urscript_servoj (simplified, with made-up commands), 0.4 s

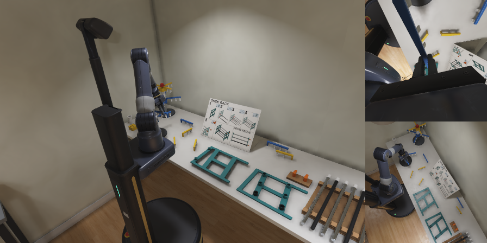R joints -41 34 98 -20 62 -44, 378 186 248, 4 -36 -93, 99 11 0, 11. Torso joints 567. Base. Camera -639 -879 960, 66 58 -48, 62 -78 -10
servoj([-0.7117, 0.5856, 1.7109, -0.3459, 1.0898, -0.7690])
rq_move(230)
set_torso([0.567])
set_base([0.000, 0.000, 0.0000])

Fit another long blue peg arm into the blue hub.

servoj([-0.9231, 0.5827, 1.7359, -0.4482, 0.9553, -1.0683])
rq_move(255)
set_base([0.000, 0.000, 0.0003])
